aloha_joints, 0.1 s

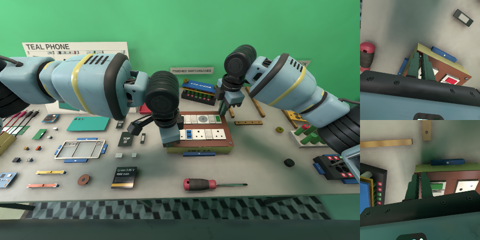R joints 104 30 -68 87 75 -103 131, 572 -174 64, 1 -1 -100, -98 -20 -1, 7. L joints 127 20 -99 110 94 -81 -165, 426 37 64, 0 0 -100, 96 28 0, 7. Torso joints 368. Base. Head 0 50. Camera 204 0 445, 64 0 -77, 0 -100 0
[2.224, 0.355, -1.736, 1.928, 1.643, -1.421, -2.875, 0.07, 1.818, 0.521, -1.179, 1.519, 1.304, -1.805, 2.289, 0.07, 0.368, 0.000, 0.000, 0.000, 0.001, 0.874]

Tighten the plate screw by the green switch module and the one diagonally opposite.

[2.225, 0.355, -1.736, 1.929, 1.643, -1.421, -2.888, 0.00, 1.815, 0.522, -1.174, 1.521, 1.306, -1.802, 2.302, 0.00, 0.368, 0.000, 0.000, 0.000, 0.003, 0.873]
